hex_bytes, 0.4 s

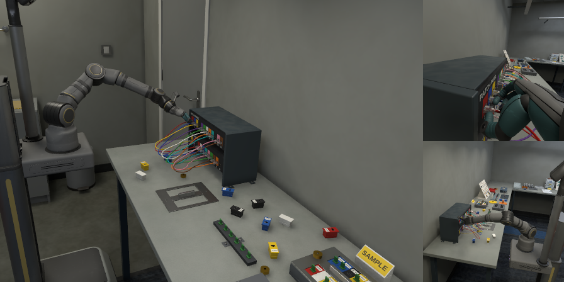R -77 519 1584, 68 72 14, 36 -16 -92, 9, tips 15 24 91, 14 55 92, 6 36 62. Base. Camera 706, 2 36 93, 100 -5 0

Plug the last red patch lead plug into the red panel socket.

79D87256481B7EB801D558007D58007FC8127FA800800800800800800
